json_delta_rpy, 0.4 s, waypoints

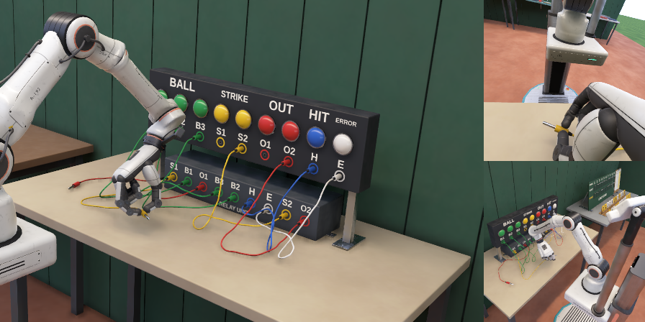R 495 -67 52, -7 -36 -93, -90 42 -9, 0, tips 25 50 154, 26 77 156, 9 65 89, -15 61 79, -32 59 72. Base. Camera -698 -1235 755, 78 55 -30, 60 -80 7

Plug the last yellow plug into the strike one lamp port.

{"arm": {"position": {"x": 16.0, "y": 12.0, "z": 30.0}, "rotation": {"roll": 6.8, "pitch": -10.1, "yaw": -24.6}, "thumb": {"thumb_x": 2.0, "thumb_y": 17.2, "thumb_z": -7.0}, "index": {"index_x": 2.8, "index_y": -14.9, "index_z": -8.0}, "middle": {"middle_x": 0.0, "middle_y": -0.5, "middle_z": 0.6}, "ring": {"ring_x": -0.4, "ring_y": 0.6, "ring_z": -0.6}, "little": {"little_x": 0.8, "little_y": 0.5, "little_z": 0.4}}, "base": {"forward": 0.5, "left": 0.0, "turn_left": 0.0}}
